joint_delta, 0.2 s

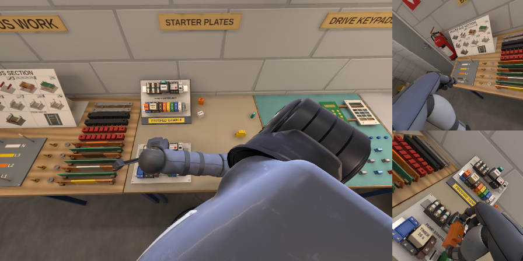R joints 5 15 -44 121 -22 -104 70, 400 -116 121, 0 0 -100, 85 -53 0, 30, tips 15 16 124, 15 78 125, 7 45 62, -10 43 56, -22 41 51. L joints 43 60 -11 118 62 -101 30, 495 359 431, 0 0 -100, -100 0 0, 96, tips 15 12 123, 21 -106 124, 4 -106 125, -13 -107 122, -28 -104 102. Torso joints 910. Base. Head -44 57. Camera 100 -48 727, 39 -37 -84, -69 -72 0

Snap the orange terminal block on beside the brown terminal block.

R479455478476434463559485t501518497i502482497m500500500r500500500l500500500 B500500500
